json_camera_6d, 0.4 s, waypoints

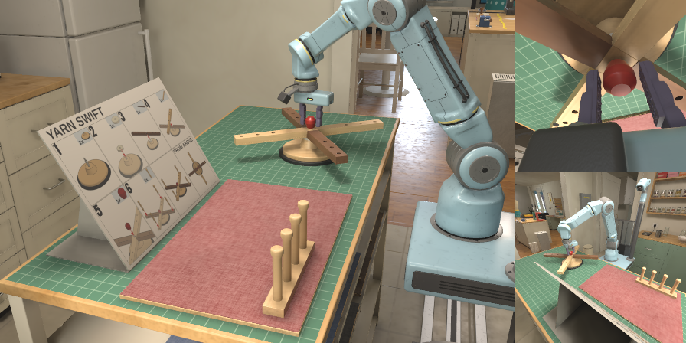R 136 -145 1452, 2 92 40, 86 18 -48, 37. Base. Camera 551, -2 -92 -40
{"arm": {"position": [0.136, -0.145, 1.452], "rotation": [0.512, -0.353, 0.783, 0.859, 0.184, -0.478], "gripper": 0.037}, "base": [0.000, 0.000, 0.000]}

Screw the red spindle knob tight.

{"arm": {"position": [0.134, -0.139, 1.438], "rotation": [-0.344, -0.366, 0.865, 0.939, -0.152, 0.309], "gripper": 0.037}, "base": [0.000, 0.000, 0.000]}
